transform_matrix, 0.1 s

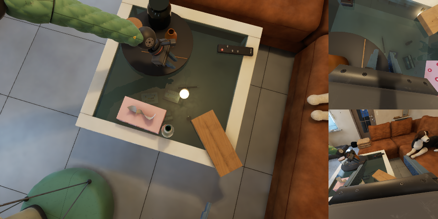R 785 -188 865, 78 59 -19, 61 -79 8, 110. L 946 393 560, 43 -43 -80, -71 -71 0, 28. Camera 717 63 1481, 9 16 -98, 88 -48 0
right matrix: 0.101 0.613 0.784 0.785 0.180 -0.786 0.591 -0.188 0.979 0.081 -0.189 0.865; gripper: 0.110
left matrix: 0.563 -0.706 0.430 0.946 -0.563 -0.708 -0.425 0.393 0.604 -0.003 -0.797 0.560; gripper: 0.028

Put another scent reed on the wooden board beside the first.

right matrix: 0.100 0.613 0.784 0.785 0.179 -0.786 0.591 -0.188 0.979 0.082 -0.188 0.864
left matrix: 0.614 -0.637 0.466 0.946 -0.509 -0.771 -0.383 0.447 0.603 -0.002 -0.797 0.551
